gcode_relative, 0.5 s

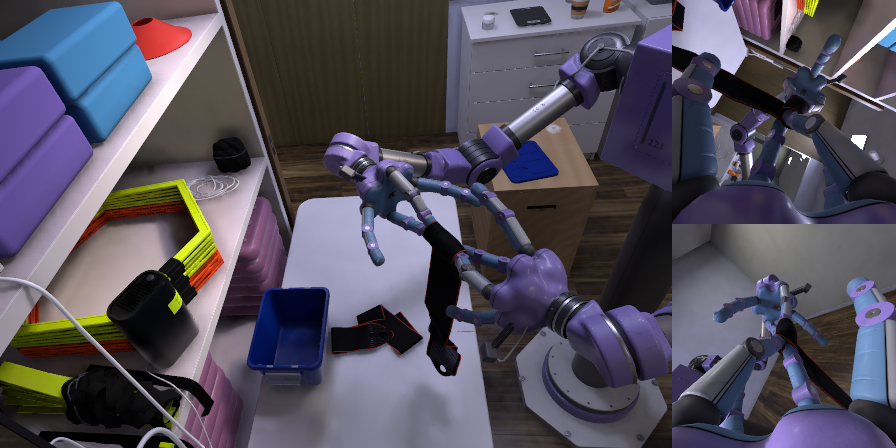R 699 -134 550, 0 100 -7, 3 -7 -100, 0, tips 0 -11 182, 115 0 177, 3 6 182, -115 0 177. L 689 -53 539, 0 -98 -21, 93 -8 37, 0, tips 0 11 182, 116 0 177, 0 -8 183, -116 0 177. Camera 1078 303 1140, -30 -66 -69, -83 54 -15

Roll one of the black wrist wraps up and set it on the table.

G4 P0
